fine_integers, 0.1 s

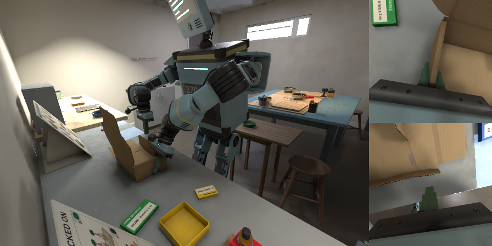R 359 -155 79, 3 -1 -100, -5 -100 1, 0. L 480 101 23, 52 -1 -85, -3 -100 -1, 9. Base. Camera 771 636 455, -62 -70 -36, -74 67 -4
35882,-15504,7943,31318,-788,409,0,47985,10091,2327,30230,-537,8526,889,0,0,0

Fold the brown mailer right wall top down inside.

37978,-16867,5139,31341,-810,95,0,48114,10260,1425,30366,-513,8769,10,0,14,6
